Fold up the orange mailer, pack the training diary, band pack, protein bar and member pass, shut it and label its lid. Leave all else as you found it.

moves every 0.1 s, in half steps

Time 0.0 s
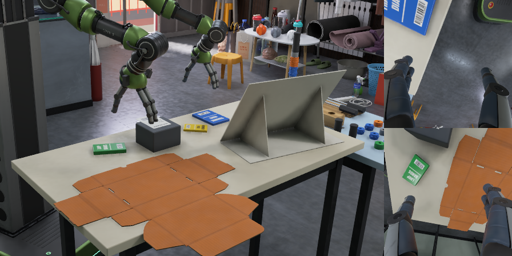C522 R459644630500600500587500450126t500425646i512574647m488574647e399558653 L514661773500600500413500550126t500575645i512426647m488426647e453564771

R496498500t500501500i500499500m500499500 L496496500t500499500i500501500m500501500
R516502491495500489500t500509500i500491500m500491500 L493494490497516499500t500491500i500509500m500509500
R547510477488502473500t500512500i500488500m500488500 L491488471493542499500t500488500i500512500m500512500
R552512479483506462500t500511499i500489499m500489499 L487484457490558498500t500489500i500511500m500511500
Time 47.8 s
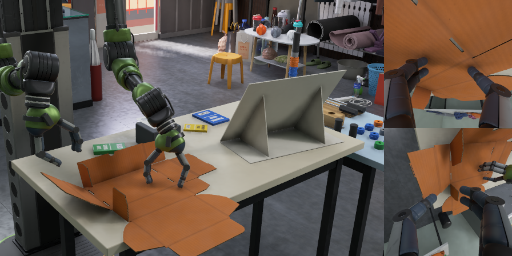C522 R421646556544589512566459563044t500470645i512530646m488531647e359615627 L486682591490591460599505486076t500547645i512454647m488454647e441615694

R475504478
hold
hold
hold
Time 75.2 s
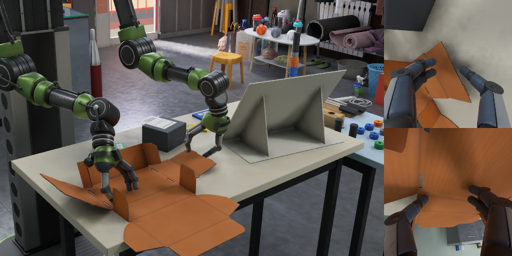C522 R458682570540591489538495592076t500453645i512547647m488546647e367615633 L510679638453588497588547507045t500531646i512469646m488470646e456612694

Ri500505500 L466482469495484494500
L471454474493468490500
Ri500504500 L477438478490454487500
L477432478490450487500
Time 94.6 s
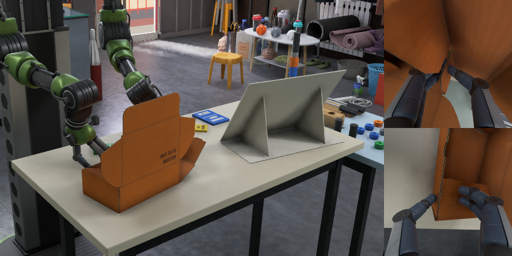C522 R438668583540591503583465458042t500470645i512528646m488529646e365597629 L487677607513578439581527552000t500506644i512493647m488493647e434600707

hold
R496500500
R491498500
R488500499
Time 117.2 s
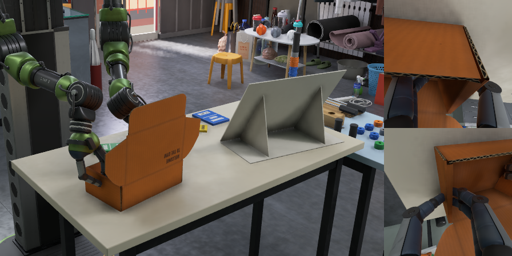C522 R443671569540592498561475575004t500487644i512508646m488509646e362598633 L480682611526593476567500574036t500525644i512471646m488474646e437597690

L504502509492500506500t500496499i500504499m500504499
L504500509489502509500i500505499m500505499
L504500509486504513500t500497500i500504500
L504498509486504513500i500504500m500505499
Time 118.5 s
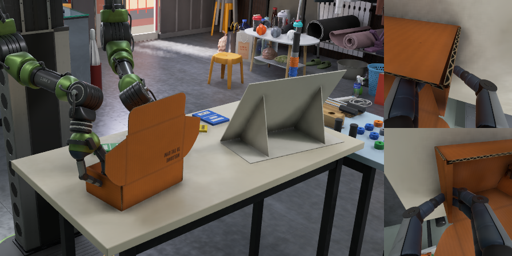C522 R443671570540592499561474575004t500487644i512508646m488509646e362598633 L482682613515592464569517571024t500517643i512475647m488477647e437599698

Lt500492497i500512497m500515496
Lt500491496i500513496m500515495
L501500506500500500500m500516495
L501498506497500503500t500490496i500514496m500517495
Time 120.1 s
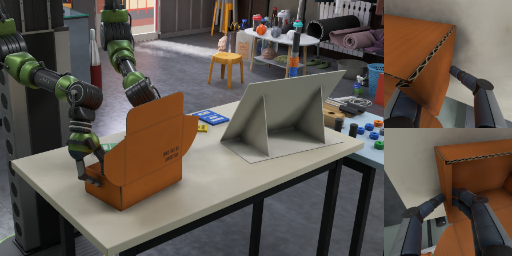C522 R443671569540592498561475575004t500487644i512507646m488508646e362598633 L482681613509590457568526569005t500510642i512489643m488488645e436599702

L501496502491500509500t500484493i500508498m500515494
L501496502490500511500
L501496502489500509500t500483492m500516493
hold
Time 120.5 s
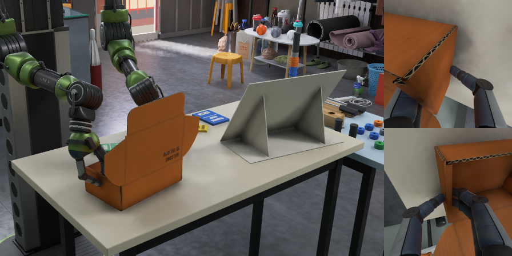C522 R443671569540592498561475575004t500487644i512507646m488508646e362598633 L482681613505588453566532568005t500511643i512489644m488488646e436599704

hold
hold
L496500500503500497500
L496504500509502491500
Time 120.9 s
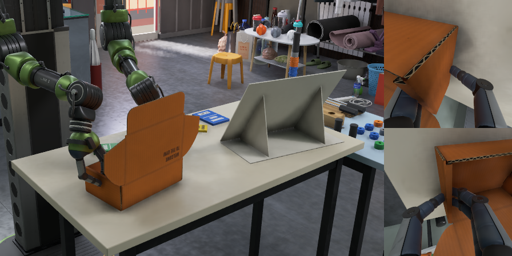C522 R443671569540592498561475575004t500487644i512507646m488508646e362598633 L483681613506588453566532568005t500510643i512489644m488488646e436599704

L495506498516502486500
L495508498517502484500
L497508499514500487500t500482491i500509496m500517492
L496506502509500491500
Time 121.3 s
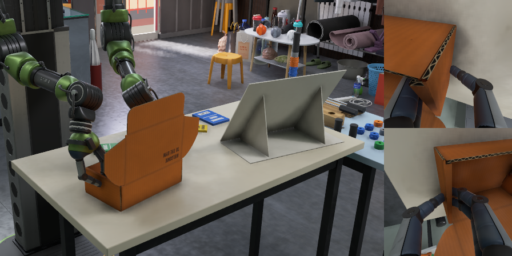C522 R443671569540592498561475575004t500487644i512507646m488508646e362598633 L482682613512591461568521570005t500510643i512489644m488489645e437599699

hold
L499500503503500497500
hold
Rt500520491m500480490
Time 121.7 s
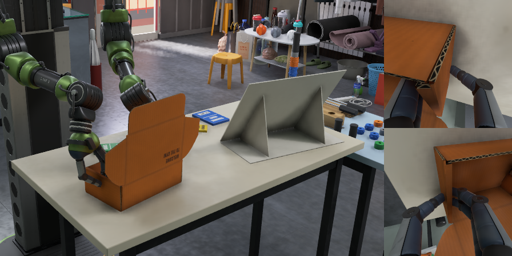C522 R443671569540592498561475575004t500487644i512507646m488508646e362598633 L482683613515592464569517571004t500510643i512489644m488489645e437599698

L498500501
Lt500486493i500507499m500512495
Lt500495498i500502500m500504499
Lt500501500i500499500m500499500
Lt500502500i500498500m500498500
Lt500503500i500496500m500497500
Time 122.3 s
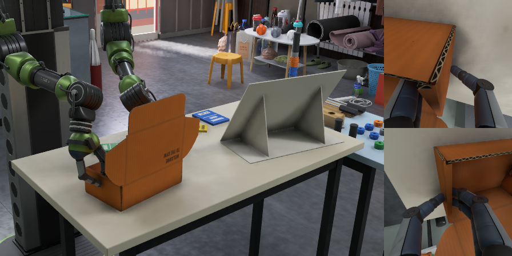C522 R443671569540592498561475575004t500487644i512507646m488508646e362598633 L482683613515592464569517571008t500513643i512488643m488488646e437599698

Lt500504500i500495501m500496500
Lt500515501i500483502m500486500
Lt500516502i500477503m500485501
Lt500513502i500476503m500488501
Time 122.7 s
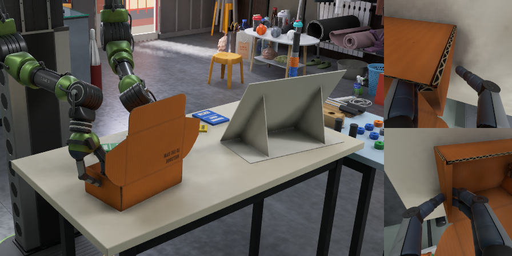C522 R443671569540592498561475575004t500487644i512507646m488508646e362598633 L482683613515592464569517571031t500523644i512474645m488476646e437599698

Lt500511501i500492501m500493500
Lt500510501i500502500m500497500
Lt500510502i500506500
Lt500509502m500499500
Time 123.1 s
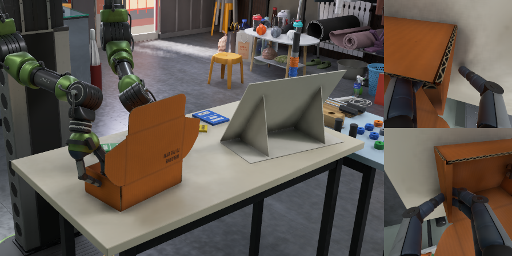C522 R443671569540592498561475575004t500487644i512507646m488508646e362598633 L482682613515592464569516571043t500529644i512467647m488470646e437599698

Lt500509502
L500502504
L501490506503500503500t500509501
L501474506508500503500t500508501
L502460504510498502500
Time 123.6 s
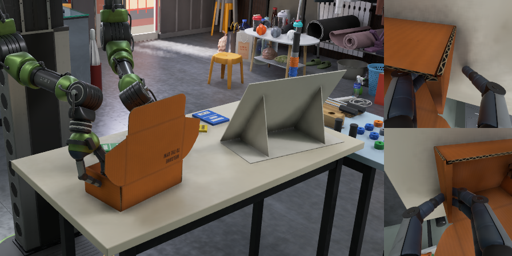C522 R443671569540592498561475575004t500487644i512507646m488508646e362598633 L482682613515593465569516571050t500536646i512469647m488470646e437599698

L501450502512498501500t500496500
L499450503512498501500t500494499
L496446502510500502500t500494499
L493424499497502508500
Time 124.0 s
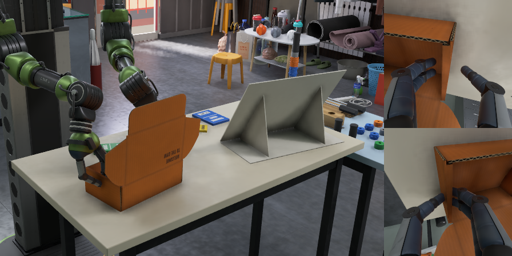C522 R443671569540592498561475575004t500487644i512507646m488508646e362598633 L482673614514595472568511573047t500533645i512469647m488470646e437598697

L488404492482504513500
L476420482479502512500
L470454472484502509500
L473496475
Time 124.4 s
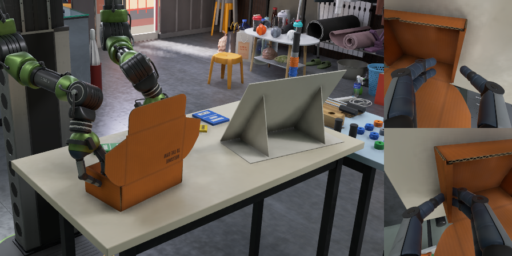C522 R443671570540592498561475575004t500487644i512507646m488508646e362598633 L479660611508593463568522570046t500532645i512469647m488470646e436599701

L484520483
L493532494
L498530501
L497532503
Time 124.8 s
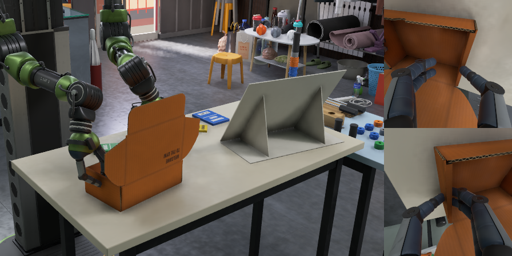C522 R443671569540592498561475575004t500487644i512507646m488508646e362598633 L477662608507592463568523570045t500531645i512469647m488470646e436599700

L496538502
Lt500503502
Lt500504503
L493534499t500506504
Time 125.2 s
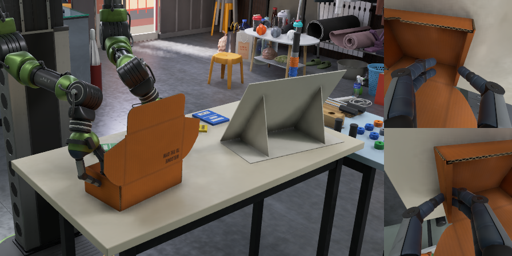C522 R442671570540592498562475575004t500486645i512507646m488508646e363598633 L478663609510593463568521570041t500527643i512469647m488470646e436599699

Lt500507505
Lt500508505
Rt500515493i500487494m500485492 L493528499t500514505i500496500m500496500
Rt500505498i500496498m500495498 L493502499t500525504i500487500m500487500
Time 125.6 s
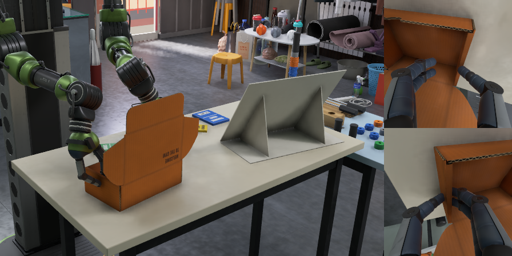C522 R442671570540592498562475575004t500486645i512507646m488508646e363598633 L477662609510593464568520570042t500528644i512469647m488469646e436599699

Rt500499500i500501500m500501500 L496470502t500537501i500480500m500480500
Rt500498500i500502500m500502500 L508438512t500545497i500475500m500475500
R498494501t500497500i500503500m500503500 L523412527t500527496
R489478505t500496500i500504500m500503500 L536426569503502501500t500503499
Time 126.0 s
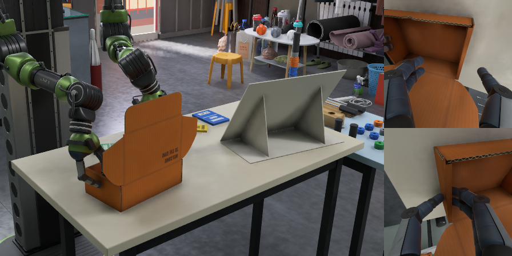C522 R443671569540592498561474575010t500484645i512510646m488511646e362598633 L478654609507593463568523570110t500570644i512444647m488444647e436599701

R478458505t500487500i500515500m500514500 L543458610512504501500t500492501
R471436504t500480500i500521500m500522500 L550484635515504500500t500492502
R467426510498498501500t500475500i500524500m500527500 L554492643515504500500t500495501
R477438546495482509500t500481500i500523500m500523500 L554496643513504500500
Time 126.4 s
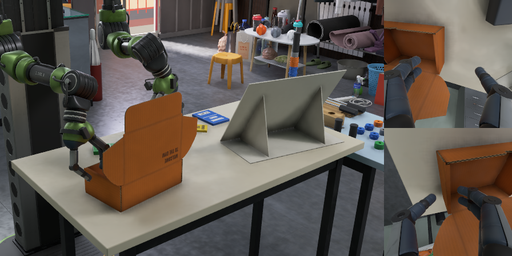C522 R439663570540592498561475575041t500468645i512526647m488527646e358599636 L485649627506595468569519569105t500563646i512441647m488441647e433600712

R489458586488466517500t500490500m500514500 L554496643513504500500
R498474622485454520500 L554496643513504500500
R501480638485454520500 L555496644513504499500
R499480643489458518500 L555496644511504500500
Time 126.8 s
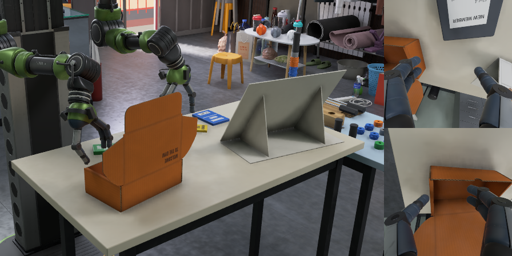C522 R437656587531595499545487588073t500454645i512544647m488544646e351600643 L496648655504597476571514569104t500561646i512440647m488440647e426600722

R499480643490460518500 L555496644511502500500
R499480643492460517500 L554496643513502499500
R499480643493460519500 L554494643513502499500
R499482643495460518500 L554496643513504500500
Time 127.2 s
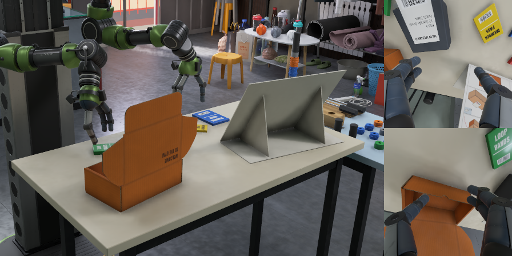C522 R437652612521598498524497597073t500454645i512545647m488544646e344600645 L505648679503598481572511568104t500561646i512440647m488440647e418599723

R499480643497460517500 L556494644513504500500
R499482643498458519500 L556496644513504500500
R499480643498456519500 L556496644514504498500
R500482641498452521500 L555496644514504498500
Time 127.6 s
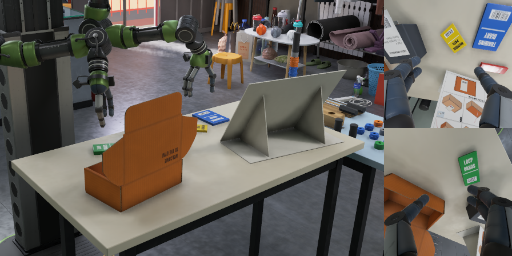C522 R436649636510599499500501600073t500454645i512545647m488545646e345600645 L514647704501599488574507567104t500561646i512440647m488440647e417599718

R501482629501450522500 L554494643515504500500
R501488590501462517500 L554496643518504501500
R499494547 L554496634518504501500
L537496595513504500500
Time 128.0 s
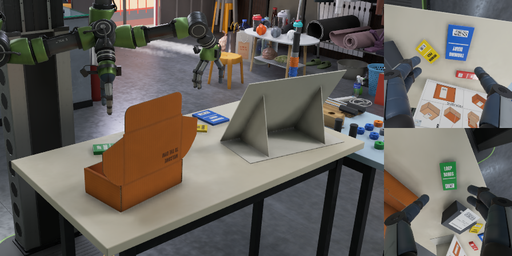C522 R436647653501600499477501597073t500454645i512545647m488545646e349600646 L522647726500600495576503565104t500561646i512440647m488440647e424600714

L521496550
hold
R497500499502500499500
L497498499502500499500
